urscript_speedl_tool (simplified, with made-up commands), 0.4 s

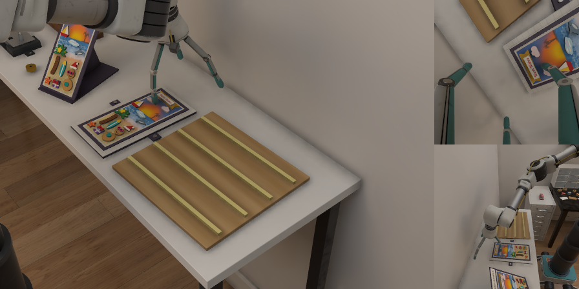R -81 881 1292, 17 97 14, -93 11 36, 175, tips 0 -96 200, 84 48 199, -83 48 200. Base. Camera 925, 0 65 76, 100 0 0

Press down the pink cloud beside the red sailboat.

speedl(in_tool([-0.005, 0.003, 0.001, 0.00, 0.00, 0.00]), a=5)
rq_move(0)
set_thumb([0.000, 0.000, 0.000])
set_index([0.000, 0.000, 0.000])
set_middle([0.000, 0.000, 0.000])
set_base([0.000, 0.000, 0.000])
